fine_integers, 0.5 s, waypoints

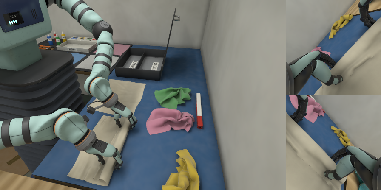R 474 -244 19, 3 0 -100, 100 4 3, 35, tips 13 15 105, 18 63 106, 3 63 105. L 467 -72 19, 3 0 -100, -100 -3 -3, 34, tips 13 -16 104, 18 -63 105, 4 -63 105. Base. Camera 662 -528 527, -21 79 -58, 97 25 0
47369,-24372,1856,21668,22500,280,3496,1252,1542,10452,1771,6318,10555,343,6279,10513,46740,-7216,1923,-22419,21686,-276,3436,1262,-1568,10421,1770,-6270,10513,367,-6259,10517,0,0,0

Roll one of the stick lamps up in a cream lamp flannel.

47184,-24417,4777,21670,22500,284,3478,1259,1504,10445,1768,6346,10552,347,6323,10514,46545,-7251,4852,-22419,21687,-277,3567,1288,-1572,10434,1769,-6369,10512,367,-6361,10517,-5,-1,0
